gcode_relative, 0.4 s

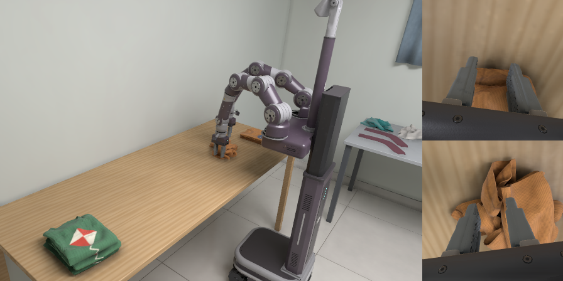R 496 -108 93, 0 0 -100, -100 4 0, 35. L 432 73 40, 0 0 -100, 100 -4 0, 40. Base. Camera -460 1616 920, 48 -78 -41, -83 -55 7

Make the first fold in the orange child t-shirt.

T1 G91 G1 X0.8 Y2.4 Z-18.3
T2 G91 G1 X-1.2 Y-15.9 Z-12.9 A0.0 B0.0 C0.0 S42.8
